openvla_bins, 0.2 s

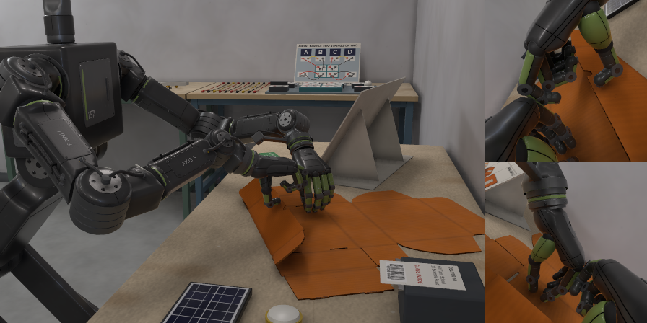R 109 84 1167, 40 85 35, 86 -48 18, 28, tips 16 17 106, 16 77 107, 6 44 74, -10 40 66, -21 39 60. L 156 106 1219, 9 99 8, -24 -6 97, 8, tips 15 -35 124, 21 -58 125, 4 -59 125, -13 -60 122, -28 -61 109. Base. Camera 434, -2 -97 -25

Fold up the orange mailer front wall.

128 128 128 128 128 128 78 128 128 128 128 128 128 128 128 128 128 128 128 128 128 128 128 128 128 128 128 128 55 128 128 128 128 128 128 128 128 128 128 128 128 128 128 128 128 128 128
